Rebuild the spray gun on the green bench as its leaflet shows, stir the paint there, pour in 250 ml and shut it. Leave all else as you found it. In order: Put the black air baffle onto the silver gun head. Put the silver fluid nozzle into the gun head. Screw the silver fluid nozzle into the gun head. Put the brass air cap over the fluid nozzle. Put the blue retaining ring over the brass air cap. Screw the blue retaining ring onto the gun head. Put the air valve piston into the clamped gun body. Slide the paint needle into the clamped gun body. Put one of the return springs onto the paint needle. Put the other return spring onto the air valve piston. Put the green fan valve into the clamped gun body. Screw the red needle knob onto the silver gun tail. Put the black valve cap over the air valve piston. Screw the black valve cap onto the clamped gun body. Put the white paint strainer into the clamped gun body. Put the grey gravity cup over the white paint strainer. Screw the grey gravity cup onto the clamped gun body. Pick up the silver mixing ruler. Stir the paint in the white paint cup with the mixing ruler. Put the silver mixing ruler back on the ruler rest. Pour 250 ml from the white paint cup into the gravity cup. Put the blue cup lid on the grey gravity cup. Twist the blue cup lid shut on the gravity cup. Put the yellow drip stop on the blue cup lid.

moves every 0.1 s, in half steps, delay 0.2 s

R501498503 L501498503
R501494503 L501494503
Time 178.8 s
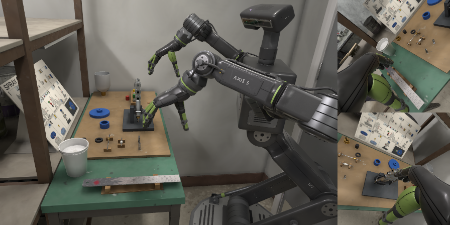C523 R493564506500600500402500522096t515488623i521606624m504606625r487607622l472604602e537527576 L499584424500600500598500479096t515512623i521394624m504394625r487393622l472396602e581549372

R501486503e499486497 L501484503e502486501
R502472501e499472497 L502472501e502470501
R502460501e499460497 L502458501e502460501
R502452501e500456496 L501450503e500458500
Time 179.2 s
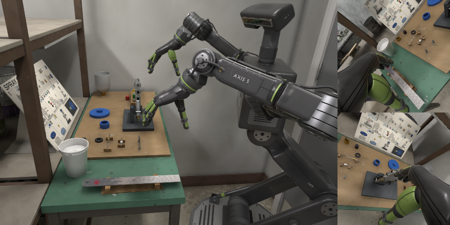C523 R493562506500600500402500522096t515488623i521606624m504606625r487607622l472604602e537526576 L499582424501600500598500479096t515512623i521394624m504394625r487393622l472396602e580548372

R501448503e502454496 L501446503e497458501
R501452503e501456498 L501452503e498460499
R501452503e499456497 L501454503e500458500
R501454503e499456497 L501454503e502456501
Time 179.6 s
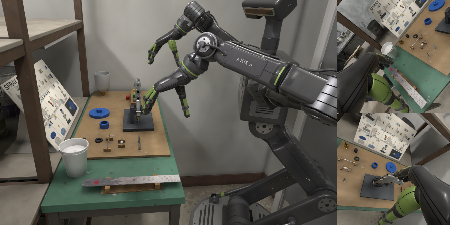C523 R493552506500600500402500522096t515488623i521606624m504606625r487607622l472604602e537516575 L499571424500600500598500479096t515512623i521394624m504394625r487393622l472396602e580540372

R502456501e499458497 L501454503e502456501
R504458502e499458497 L502456501e502458501
R504458502e499458497 L502456501e502458501
R501458503e499458497 L501458503e502458501
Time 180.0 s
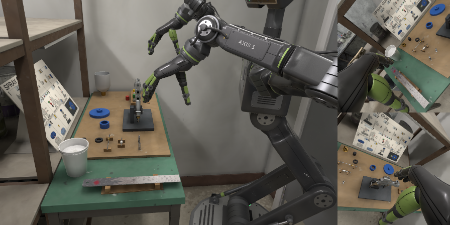C523 R493544506500600500402500522096t515488623i521606624m504606625r487607622l472604602e537507575 L499563424500600500598500479096t515512623i521394624m504394625r487393622l472396602e580530372

R501458503e499460497 L501458503e502458501
R501458503e499460497 L502458501e502460501
R504460502e499460497 L502460501e503460499
R504462502e498460499 L503460504e503460499
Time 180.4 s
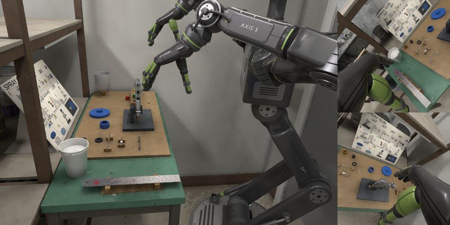C523 R493534506500600500402500522096t515488623i521606624m504606625r487607622l472604602e537498575 L499553424501600500598500479096t515512623i521394624m504394625r487393622l472396602e580521372

R504468502e496462500 L503466504e504456500
R503480504e496474498 L503478504e506468501
hold
R504498502 L504498502
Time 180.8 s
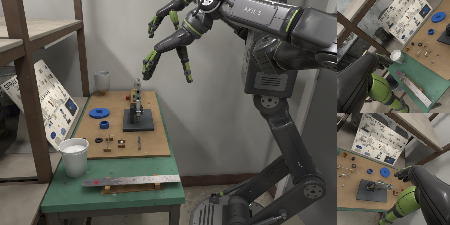C523 R493526506500600500402500522096t515488623i521606624m504606625r487607622l472604602e537490576 L499546424501600500598500479096t515512623i521394624m504394625r487393622l472396602e580513372

hold
hold
hold
hold
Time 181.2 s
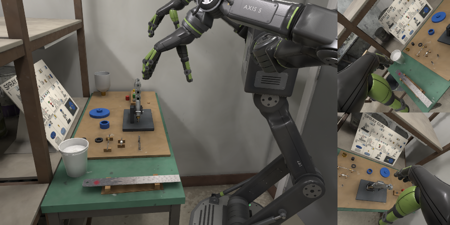C523 R493526506500600500402500522096t515488623i521606624m504606625r487607622l472604602e537489576 L499546424501600500598500479096t515512623i521394624m504394625r487393622l472396602e581511372

Ri498500500m500487500r500495501
Ri496500500m500461491r500472499l501485506
Ri495500500m501444468r501440477l505454502
Rm502455454r502442452l507437477
Ri498500500m502478461r505468448l506454454
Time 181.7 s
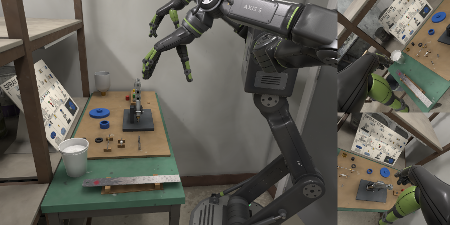C523 R493526507500600500402500522088t515488623i518605624m504577621r487586622l473594607e537489576 L499546424501600500598500479096t515512623i521394624m504394625r487393622l472396602e581511372

Rm501495480r502494469l504483458
Rr500500490l501500481
Rr500500498l500502495
Rr500500499l501500498 B501501502
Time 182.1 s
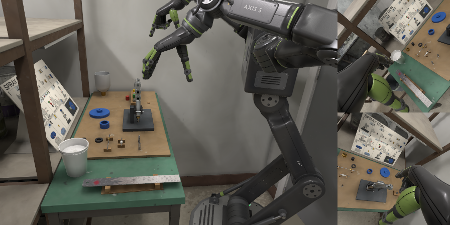C523 R493526506500600500402500522072t515488623i515605624m506544575r490540568l478538563e537489576 L499546424501600500598500479096t515512623i521394624m504394625r487393622l472396602e581511372

Rr500500499 B503504510
Rl500500498 B506508523
B509514537
B512519549
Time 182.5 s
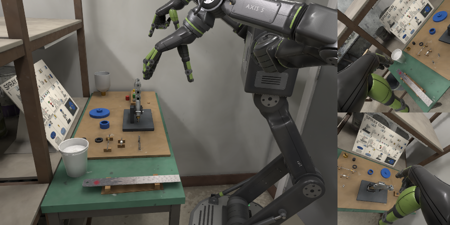C523 R492526504500600500402500520072t515488623i515606624m506544575r490540567l479539560e535489574 L499545422500600500598500481096t515512623i521394624m504394625r487393622l472396602e581511371

B515523558
B517526566
B518528573
B518529576
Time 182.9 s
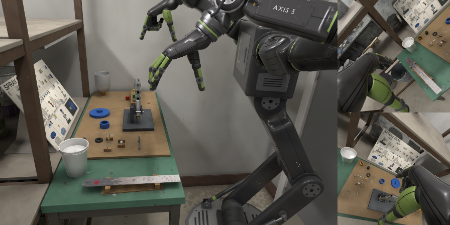C523 R487526484500600500400500507072t515488623i515606624m506544575r490540566l478539559e519489558 L504546403500600500600500494096t515512623i521394624m504394625r487393622l472396602e593511364

B518529576
B518528574
B517527569
B515524562
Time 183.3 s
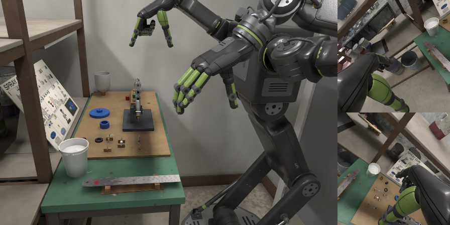C523 R483526444500600500402500482072t515488623i515606624m506544575r490540566l478539559e499488528 L521546370500600501598499519096t515512623i521394624m504394625r487393622l472396602e614511355

B513520552
B510515541
B507511528
B504505515
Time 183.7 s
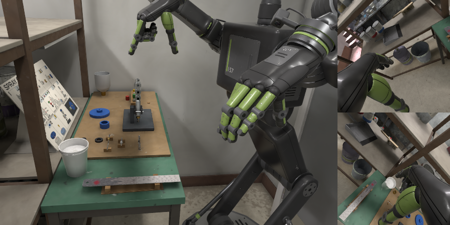C523 R487526415500600500406500465072t515488623i515606624m506544575r490540566l478539559e487488500 L537546349500600501594500535096t515512623i521394624m504394625r487393622l472396602e633511351

hold
hold
hold
hold
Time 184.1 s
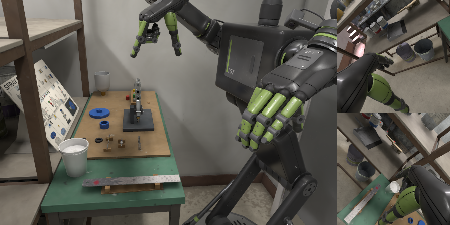C523 R489526410500600500408500461072t515488623i515606624m506544575r490540566l478539559e485488492 L541546346500600501592500539096t515512623i521394624m504394625r487393622l472396602e638511351

hold
hold
hold
hold
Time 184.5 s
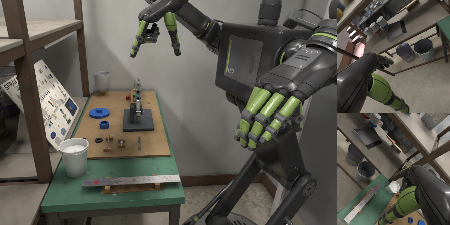C523 R489526410500600500408500461072t515488623i515606624m506544575r490540566l478539559e485489492 L541546346500600501592499539096t515512623i521394624m504394625r487393622l472396602e638511351

hold
R500500504500502500500t500501500i500499500
R492510507500508496500t500512501i500489501
R480526513502516492500t500512501i500487501
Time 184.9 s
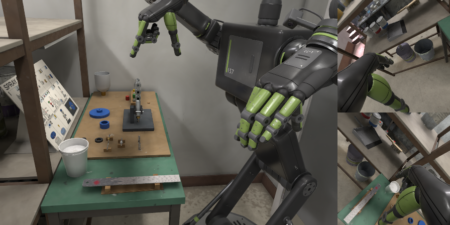C523 R489526410500600500408500462072t515488623i515605624m506544575r490540566l478539559e485489492 L541546346500600501592500539096t515512623i521394624m504394625r487393622l472396602e638511351

R466544523501524489500t500513499i500485495
R455558533502528487500t500511493i500486487
R445572544503534486500t500513486i500487484
R439582552503538486500t500511485i500494490
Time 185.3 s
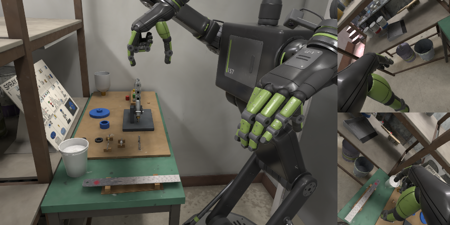C523 R484534413506600500404506474048t515503623i515587622m506544575r490540566l478539559e483492493 L541546346500600501592500539096t515512623i521394624m504394625r487393622l472396602e638511351

R438586558504542488500t500504491i500497495
R439584564504544488500t500502498i500499500
R440582566504546491500t500510499i501491498m500500497r500501498l501500499
R441582569504548493500t500503499i500498499m500500499r500500499l501500500
